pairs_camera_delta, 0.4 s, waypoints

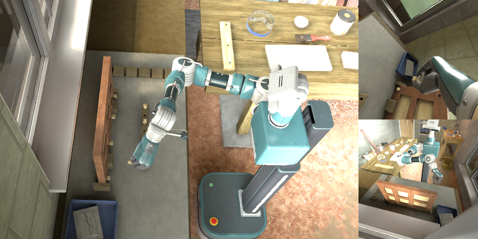R -153 163 1432, -51 38 77, -14 85 -51, 3, tips 16 33 124, 16 57 126, 6 44 67, -9 40 59, -19 36 58. Base. Camera 1615, 10 -49 -86

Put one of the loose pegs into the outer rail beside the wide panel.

position x=-70 y=-40 z=-27 rotation rx=+0.9 ry=-4.0 rz=-6.1 grip=-3 thumb thumb_x=+3 thumb_y=+29 thumb_z=-12 index index_x=+5 index_y=-28 index_z=-14 middle middle_x=+0 middle_y=+0 middle_z=+0 ring ring_x=+0 ring_y=+0 ring_z=+0 little little_x=+1 little_y=+1 little_z=+0 | base forward=+0 left=+0 turn_left=+0.0
